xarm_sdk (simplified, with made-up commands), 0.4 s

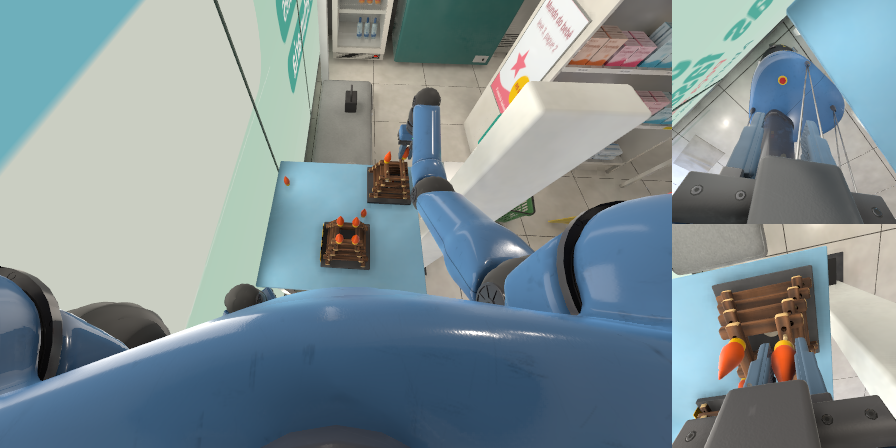R 664 -340 180, -1 1 -100, -17 -99 0, 25. L 172 204 84, 0 0 -100, 50 -86 0, 42. Base. Camera 91 -7 860, 41 -5 -91, -11 -99 0
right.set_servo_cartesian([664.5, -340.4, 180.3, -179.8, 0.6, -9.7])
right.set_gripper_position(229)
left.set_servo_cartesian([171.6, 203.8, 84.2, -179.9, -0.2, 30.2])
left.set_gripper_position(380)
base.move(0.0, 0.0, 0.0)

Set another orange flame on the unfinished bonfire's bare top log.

right.set_servo_cartesian([675.1, -344.5, 174.9, -180.0, -0.1, -9.8])
right.set_gripper_position(4)
left.set_servo_cartesian([171.1, 204.2, 84.2, -179.9, -0.2, 30.2])
